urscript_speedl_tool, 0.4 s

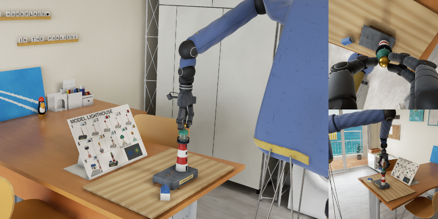R 110 574 1790, 0 100 -1, 32 1 95, 22, tips 0 -23 158, 15 21 160, -15 21 160. Base. Camera 834, 1 26 96, 100 -4 0

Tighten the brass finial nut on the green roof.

speedl(in_tool([-0.003, 0.001, 0.001, 0.00, 0.01, -1.53]), a=5)
rq_move(227)
set_thumb([0.000, -0.008, 0.000])
set_index([0.000, -0.010, 0.000])
set_middle([0.000, -0.010, 0.000])
set_base([0.000, 0.000, 0.000])
